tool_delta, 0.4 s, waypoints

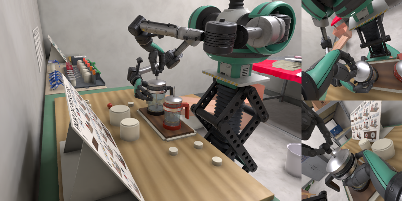R 23 346 974, 84 34 -43, -46 0 -89, 79, tips 15 0 125, 23 96 127, 6 91 126, -10 43 56, -22 41 51. L 30 229 973, 0 100 1, -66 1 -75, 18, tips 15 -31 124, 24 -64 125, 6 -64 125, -10 -41 57, -22 -41 51. Base. Camera 466, 0 36 93, 100 -1 0

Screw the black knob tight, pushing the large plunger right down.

R500500500500500499485t501550492i501488501m498481498r500499500l501499501 L500500500500500500485t497483495i499509498m501507497r500498499l501501500 B500500500
